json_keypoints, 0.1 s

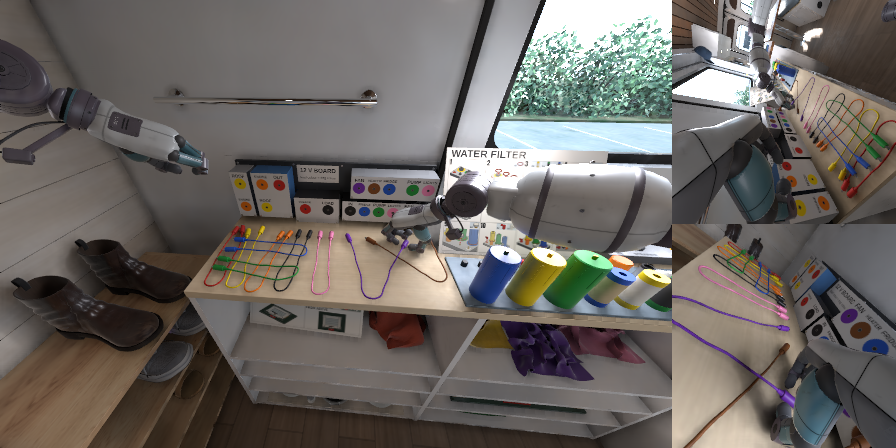R 783 -209 0, 15 -9 -98, 55 84 1, 13, tips 24 34 133, 26 82 134, 9 54 93. L 755 336 255, 65 -6 -76, 8 100 0, 14, tips 24 -34 133, 26 -83 135, 9 -54 93. Base. Head 0 35. Camera 262 0 455, 81 0 -58, 0 -100 0
{"right": {"points": [765.0, -197.7, 118.1, 774.3, -222.8, 0.0, 792.5, -195.0, 0.2], "thumb": [24.5, 34.3, 133.3], "index": [25.9, 81.6, 134.2], "middle": [8.6, 54.1, 93.3]}, "left": {"points": [677.8, 342.8, 345.9, 756.7, 352.9, 254.5, 753.9, 319.2, 254.7], "thumb": [23.9, -34.3, 133.1], "index": [25.8, -82.7, 135.2], "middle": [8.7, -54.2, 92.6]}, "base": [0.0, 0.0, 0.000], "head": [-0.002, 0.619]}

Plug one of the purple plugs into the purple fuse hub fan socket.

{"right": {"points": [764.4, -197.5, 114.0, 774.9, -221.4, -4.0, 790.7, -197.0, -4.0], "thumb": [23.9, 38.3, 133.3], "index": [25.9, 78.6, 135.2], "middle": [8.6, 54.5, 93.9]}, "left": {"points": [678.6, 342.7, 345.4, 757.4, 352.8, 254.0, 754.6, 319.1, 254.1], "thumb": [24.0, -34.4, 133.0], "middle": [8.7, -54.1, 92.6]}, "base": [-0.1, 0.1, 0.000]}
